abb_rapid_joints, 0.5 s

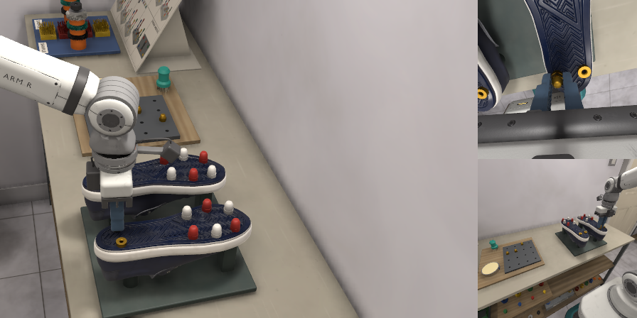R joints 15 -7 119 0 67 -7, 395 -92 937, 0 0 -100, -13 -99 0, 15. Torso joints 294. Base. Camera 281 -868 1663, 30 74 -60, 95 -31 10
MoveAbsJ [15.2,-6.9,119.2,-0.2,67.5,-7.5], vmax, fine, tool0;
g_MoveTo 14.6;
Set_torso [294.3];
Set_base [0.0,0.0,0.0];

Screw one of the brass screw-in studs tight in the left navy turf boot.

MoveAbsJ [15.1,-6.8,119.2,-0.3,67.5,37.2], vmax, fine, tool0;
g_MoveTo 0.0;
